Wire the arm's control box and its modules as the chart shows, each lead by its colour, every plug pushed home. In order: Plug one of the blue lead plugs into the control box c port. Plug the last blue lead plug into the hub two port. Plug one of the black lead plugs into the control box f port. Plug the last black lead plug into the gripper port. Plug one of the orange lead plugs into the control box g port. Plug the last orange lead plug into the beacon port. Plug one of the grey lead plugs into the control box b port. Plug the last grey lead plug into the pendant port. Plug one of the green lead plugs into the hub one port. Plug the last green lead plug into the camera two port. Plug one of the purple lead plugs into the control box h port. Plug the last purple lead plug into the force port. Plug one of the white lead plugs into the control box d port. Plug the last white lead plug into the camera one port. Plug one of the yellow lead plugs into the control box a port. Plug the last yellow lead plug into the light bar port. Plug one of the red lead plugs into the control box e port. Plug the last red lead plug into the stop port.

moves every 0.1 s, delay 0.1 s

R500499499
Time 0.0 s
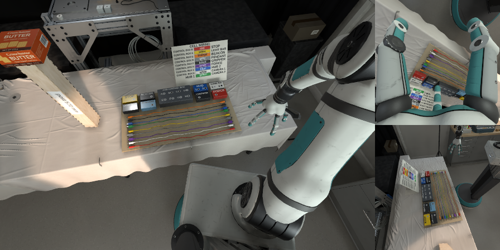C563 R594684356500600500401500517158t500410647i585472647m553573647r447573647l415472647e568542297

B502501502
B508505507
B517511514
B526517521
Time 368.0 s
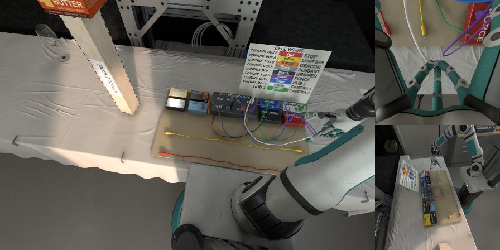C562 R654678331499600501589500545080t500382627i612463629m507507647r491513647l488494649e592548286

R493498488
R497499495
hold
hold
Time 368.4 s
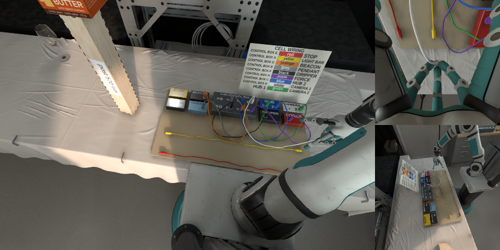C562 R650677325499600500589500545080t500382627i612463629m507507647r491513647l488494649e590544283

R500499500500500499500
hold
R499499499
hold
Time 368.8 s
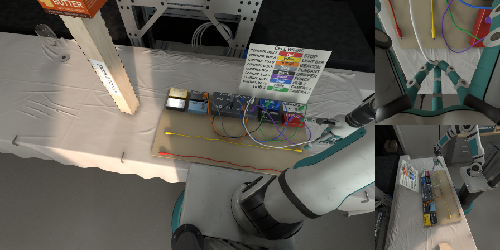C562 R651677325500600500589500545080t500382627i612463629m507507647r491513647l488494649e589544283

hold
hold
hold
R495505490
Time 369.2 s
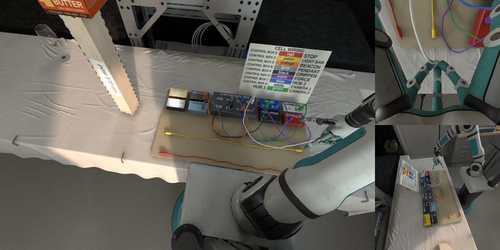C562 R650677325500600500589500545080t500382627i612463629m507507647r491513647l488494649e589544283

R489513479500500499500
R485519469500500498500
R482523464499500497500
R482528465499500497500
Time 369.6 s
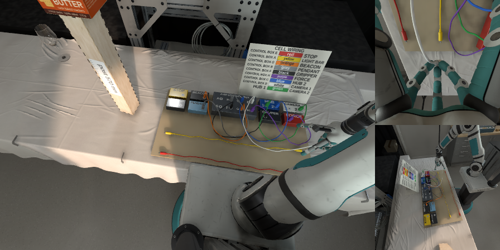C562 R646683316502600500589498545080t500382627i612463629m507507647r491513647l488494649e589543280

R484532470
R489537479500500499500
R494538489500500499500
R498530496
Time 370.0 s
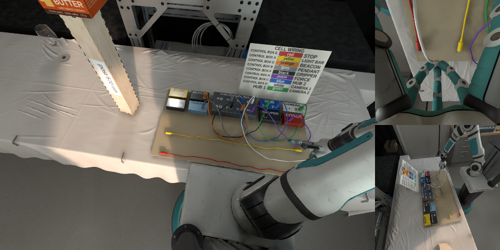C562 R640698305504600499589496545080t500382627i612463629m507507647r491513647l488493649e596548281

R499519500
R494510501
R488506501
R486505501
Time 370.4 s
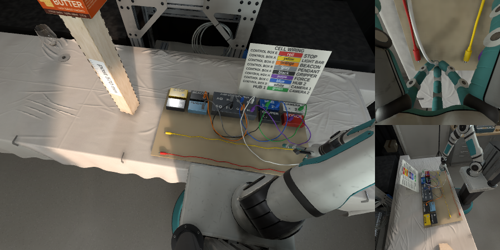C562 R638706305505600499589496545079t500382627i612463629m507506646r491513647l489494649e598551284

R487506502
R488507501
R491507501
R495504500
